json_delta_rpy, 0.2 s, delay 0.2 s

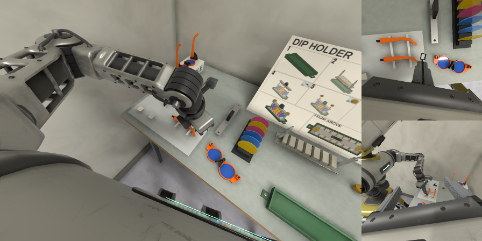R 324 -229 407, 0 98 -21, 97 5 23, 110. L 354 46 97, 27 -17 -95, -59 -80 -2, 2. Base. Head 19 54. Camera 109 24 461, 55 19 -81, 33 -94 0

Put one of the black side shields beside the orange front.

{"left": {"position": {"x": -5.9, "y": -10.0, "z": -18.0}, "rotation": {"roll": -0.1, "pitch": -0.1, "yaw": -0.5}, "grip": 0.00}}
